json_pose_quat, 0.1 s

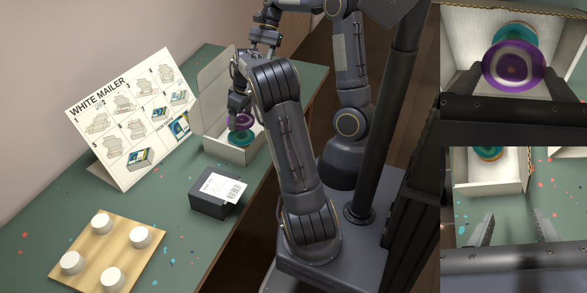R 448 -340 161, 3 59 -81, 100 -5 0, 57. L 398 -96 105, 15 -1 -99, 6 100 0, 92. Base. Camera -66 727 872, 41 -61 -68, -87 -49 -9
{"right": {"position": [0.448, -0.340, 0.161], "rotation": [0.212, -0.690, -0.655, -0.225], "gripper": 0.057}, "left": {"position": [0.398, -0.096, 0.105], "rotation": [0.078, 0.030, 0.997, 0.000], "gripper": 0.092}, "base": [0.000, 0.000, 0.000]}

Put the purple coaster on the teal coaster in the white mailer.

{"right": {"position": [0.448, -0.340, 0.160]}, "left": {"position": [0.399, -0.095, 0.094], "gripper": 0.082}}
